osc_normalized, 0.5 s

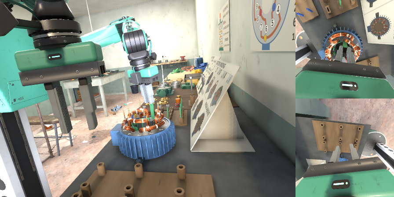R 568 -343 1033, 1 0 -100, -96 -26 -1, 32. L 599 22 969, 7 12 -99, 86 -51 0, 14. Base. Camera 749 -571 1122, -25 94 -23, 97 22 -13

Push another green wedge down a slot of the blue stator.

[0.000, 0.000, 0.000, 0.000, 0.000, 0.000, 0.41, -0.001, -0.003, -0.024, 0.000, 0.000, 0.000, 1.00, 0.000, 0.000, 0.000]
